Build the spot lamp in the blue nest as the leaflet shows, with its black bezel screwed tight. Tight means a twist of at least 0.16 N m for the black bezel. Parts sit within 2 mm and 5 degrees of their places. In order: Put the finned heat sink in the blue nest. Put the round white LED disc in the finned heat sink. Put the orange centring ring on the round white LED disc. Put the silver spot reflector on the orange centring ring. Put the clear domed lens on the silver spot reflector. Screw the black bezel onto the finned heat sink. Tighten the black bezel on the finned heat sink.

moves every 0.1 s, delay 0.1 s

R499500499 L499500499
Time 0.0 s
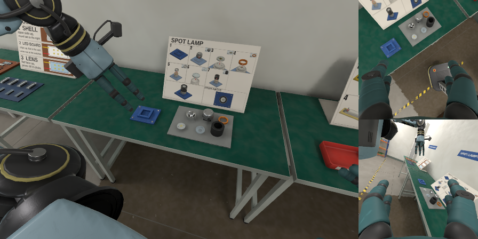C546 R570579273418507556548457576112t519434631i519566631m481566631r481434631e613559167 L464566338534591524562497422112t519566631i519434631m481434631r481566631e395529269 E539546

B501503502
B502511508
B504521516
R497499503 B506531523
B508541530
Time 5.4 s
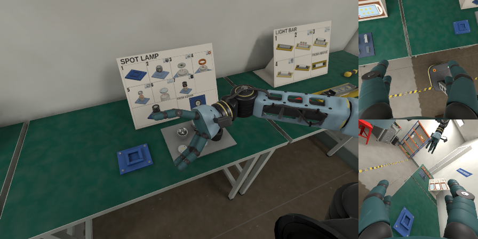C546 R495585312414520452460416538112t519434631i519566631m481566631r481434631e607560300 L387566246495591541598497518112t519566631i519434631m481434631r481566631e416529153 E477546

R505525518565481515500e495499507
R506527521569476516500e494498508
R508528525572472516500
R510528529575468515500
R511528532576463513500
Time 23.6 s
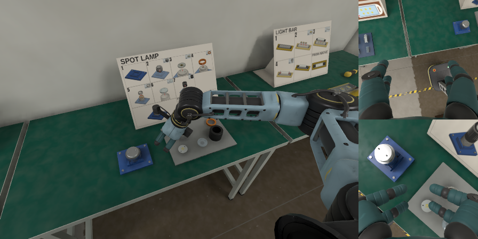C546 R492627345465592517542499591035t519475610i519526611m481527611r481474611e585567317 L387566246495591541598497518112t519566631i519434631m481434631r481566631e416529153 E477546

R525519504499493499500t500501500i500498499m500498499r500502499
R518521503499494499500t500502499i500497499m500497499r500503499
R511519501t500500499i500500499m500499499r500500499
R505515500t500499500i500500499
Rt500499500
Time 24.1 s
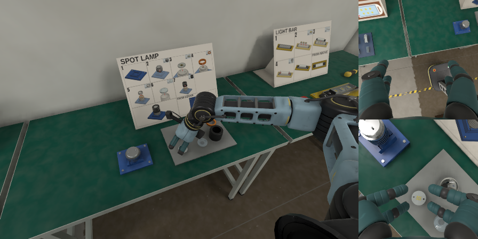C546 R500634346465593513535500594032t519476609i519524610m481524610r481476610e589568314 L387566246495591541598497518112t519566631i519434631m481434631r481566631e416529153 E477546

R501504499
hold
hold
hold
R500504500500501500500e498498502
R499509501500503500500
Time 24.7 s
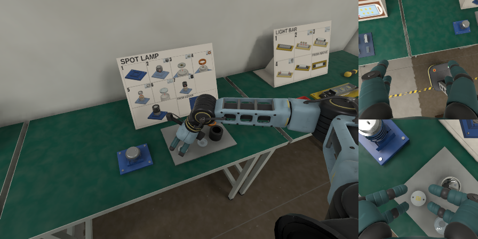C546 R500636346465593513535500594033t519475609i519524609m481524610r481475610e589569314 L387566246495591541598497518112t519566631i519434631m481434631r481566631e416529153 E477546

R499513501500504500500
R500515501500504500500
R500513500
R500510500
hold
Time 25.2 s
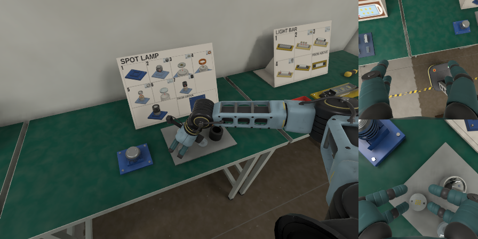C546 R499641347466593514539500592033t519475609i519524609m481524610r481475610e588570314 L387566246495591541598497518112t519566631i519434631m481434631r481566631e416529153 E477546

R501503499
hold
hold
hold
Rt500505500i500495500m500496500r500504500
R500500500
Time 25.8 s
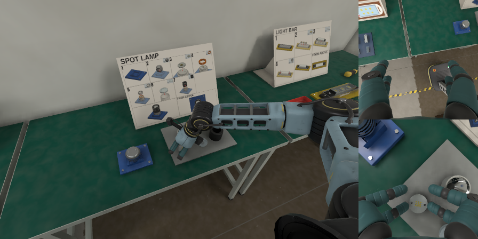C546 R499642347466593514539500592031t519476609i519524609m481524610r481476610e588570314 L387566246495591541598497518112t519566631i519434631m481434631r481566631e416529153 E477546

Rt500505500i500495500m500494500r500504500
Rt500505500i500495500m500494500r500505500
R501499499t500504500i500495500r500505500
R501498499t500500499i500499500m500498499r500502499
R501491499500502500500t500500499i500498498m500496497r500504497
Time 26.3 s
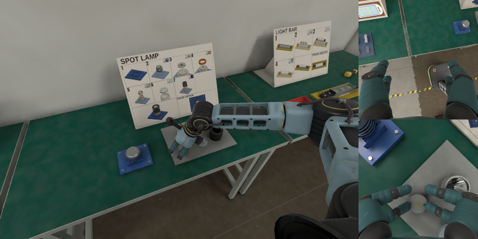C546 R499642347466593514539500592017t519483609i519517609m481520611r481479611e587570315 L387566246495591541598497518112t519566631i519434631m481434631r481566631e416529153 E477546

R500483499500504500500t500500499
R497474498501507500500
R494469497501510500500
R488469496500511500500
R482472495500512500500
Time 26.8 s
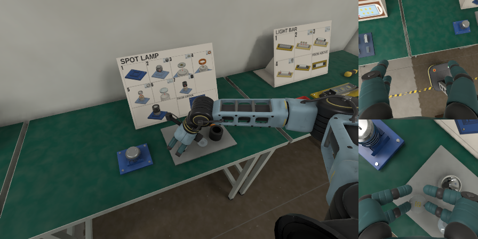C546 R498632346468593518548500588016t519483608i519516607m481520610r481479610e588568315 L387566246495591541598497518112t519566631i519434631m481434631r481566631e416529153 E477546

R474477493500513500500
R468483491500514500500
R459489488500516500500
R452494486500517500500
R447497485500519500500
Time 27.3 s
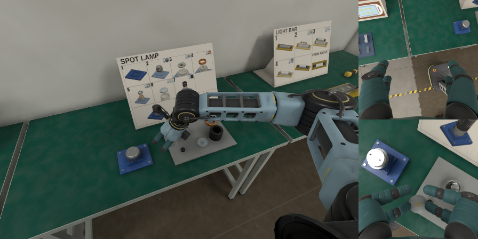C546 R484626343472593524565500576016t519483608i519516607m481520610r481479610e575569321 L387566246495591541598497518112t519566631i519434631m481434631r481566631e416529153 E477546

R445498484500520501500
R448499485501519501500
R454501486501517501500
R463503488501513500500
R471504490501510501500
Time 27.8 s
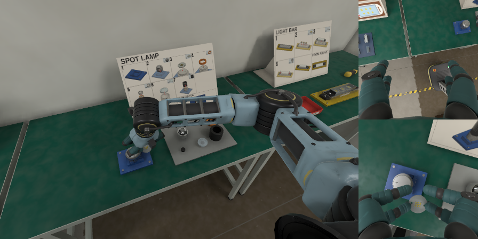C546 R465626338479593530581500559016t519483608i519516607m481520610r481479610e552572323 L387566246495591541598497519112t519566631i519434631m481434631r481566631e416529153 E477546

R481505493
R488505496500503501500
hold
R498502499
hold
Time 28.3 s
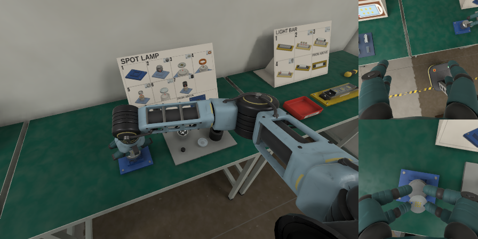C546 R458628336481593531585500553016t519483608i519516607m481520610r481479610e545573322 L387566246495591541598497518112t519566631i519434631m481434631r481566631e416529153 E477546

hold
hold
R499502504499499499500
R496505509498498498500
R493509513497497497500
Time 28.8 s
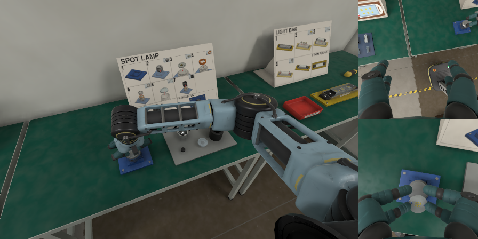C546 R457629337482594530584500554016t519483608i519516607m481520610r481479610e544573322 L387566246495591541598497518112t519566631i519434631m481434631r481566631e416529153 E477546

R492510514497497497500
R495510510
R498507505
R500505501500499500500
R501504500
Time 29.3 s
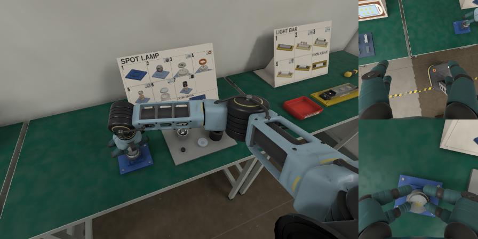C546 R455632340483595527583499556016t519483608i519516607m481520610r481479609e541574321 L387566246495591541598497518112t519566631i519434631m481434631r481566631e416529153 E477546

hold
hold
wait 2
Ri500501500r500503498
R502499499t500497501i500504501m500500499r500501499
Rt500493501i500508502m500504499r500497500
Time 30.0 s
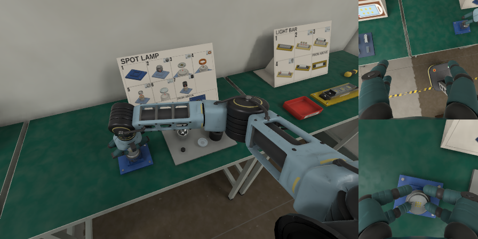C546 R455633340483595527583499556017t519483608i519516607m481520610r481479609e541574321 L387566246495591541598497518112t519566631i519434631m481434631r481566631e416529153 E477546

R501498499t500493501i500508502m500505500r500496500
R501492499
R502486500
R509482504500502501500
R518482510501503501500
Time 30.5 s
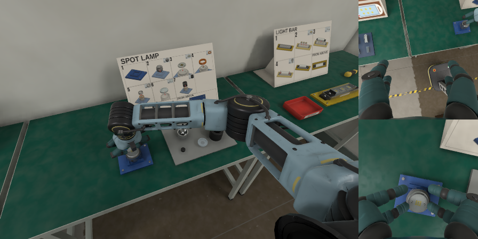C546 R456630341483595527583499556032t519476609i519524609m481524609r481475609e542573321 L387566246495591541598497518112t519566631i519434631m481434631r481566631e416529153 E477546

R533486518501504501500
R546490525501506501500
R555495530501507501500
R559498532501507500500
R560499533502507500500
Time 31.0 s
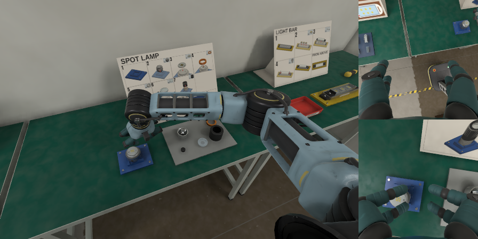C546 R470626349483594530587500550032t519476609i519524609m481524609r481475609e558570323 L387566246495591541598497518112t519566631i519434631m481434631r481566631e416529152 E477546

R561499534502507500500
R561499534502508501500
R561500534501508501500
R561500534501508500500
R561500534502508500500e538491487
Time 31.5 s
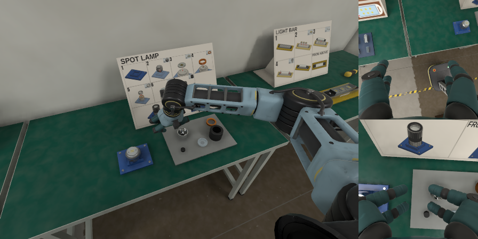C546 R497626365486593533592500540032t519476609i519524609m481524609r481475609e576569320 L387566246495591541598497518112t519566631i519434631m481434631r481566631e416529152 E477546

R561499534502508500500e534490487
R561499533502508501500
R560500533502507501500
R558501532502507500500
R553506529502506500500
